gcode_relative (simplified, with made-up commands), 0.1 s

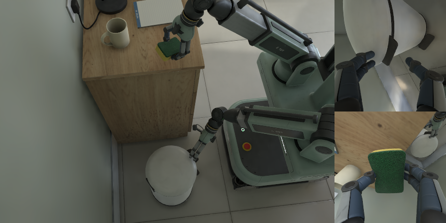R 585 -158 889, 37 1 -93, -47 86 -18, 47, tips 0 -33 146, 12 30 147, -12 30 147. L 490 86 365, 46 48 -75, -51 -54 -67, 68, tips 0 43 146, 12 -42 147, -12 -42 147. Camera 656 497 1735, -3 -43 -90, -99 11 -2

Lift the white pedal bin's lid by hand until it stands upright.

T1 G91 G1 X0.0 Y0.0 Z0.0 A0.0 B0.0 C0.0 S32.9
T2 G91 G1 X1.7 Y1.1 Z-0.2 A0.0 B0.0 C0.0 S68.2
